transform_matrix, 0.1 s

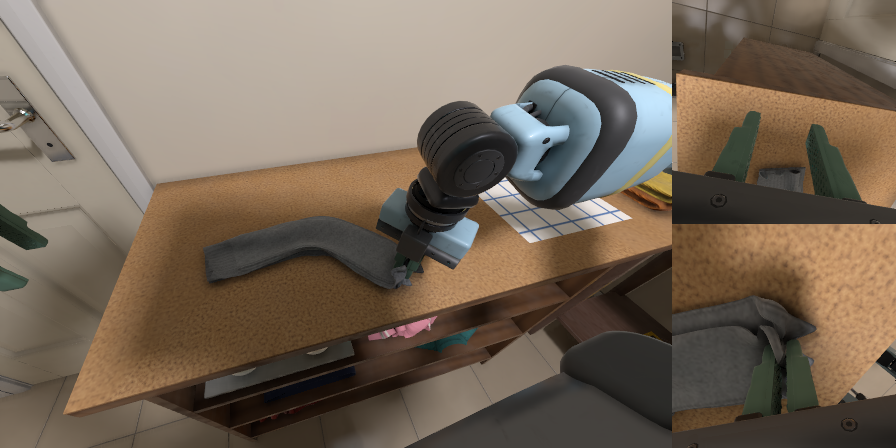R 411 -204 865, 6 5 -100, -80 -59 -8, 6. L 490 244 978, 14 -1 -99, 99 -7 14, 41. Base. Head -19 45. Camera 226 -26 1192, 67 -23 -70, -32 -95 0
right matrix: 0.594 -0.802 0.061 0.411 -0.805 -0.592 0.051 -0.204 -0.005 -0.080 -0.997 0.865; gripper: 0.006
left matrix: 0.068 0.988 0.139 0.490 0.998 -0.067 -0.015 0.244 -0.005 0.139 -0.990 0.978; gripper: 0.041
base: 0.000 0.000 0.000
head: -0.329 0.781

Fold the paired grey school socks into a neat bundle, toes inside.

right matrix: 0.594 -0.802 0.059 0.412 -0.805 -0.592 0.050 -0.202 -0.005 -0.077 -0.997 0.880; gripper: 0.007
left matrix: 0.068 0.988 0.138 0.490 0.998 -0.067 -0.015 0.244 -0.005 0.139 -0.990 0.978
head: -0.326 0.781
